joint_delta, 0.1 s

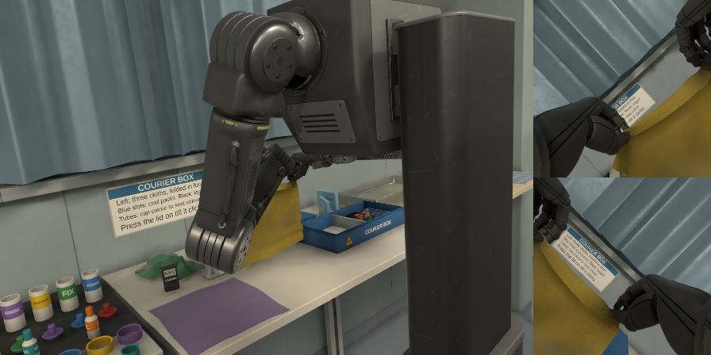R joints -5 52 -25 128 -16 -46 64, 482 -233 244, 55 3 -83, 83 5 55, 0, tips 14 38 103, 18 49 106, 3 45 104, -11 42 102, -23 43 92. L joints 20 8 -59 110 -35 -69 57, 490 -60 244, 54 -8 -84, -83 11 -55, 0, tips 14 -38 102, 17 -49 105, 3 -46 104, -10 -44 102, -24 -46 92. Torso joints 882. Base. Camera -352 564 473, 76 -63 -19, -65 -75 -10

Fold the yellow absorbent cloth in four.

R534498493484522506488500t501512495i499490497m500497499r500500500l500500500 L526498504485516504502501t500491496i500508497m500501499r500500500l500500500 B500500500
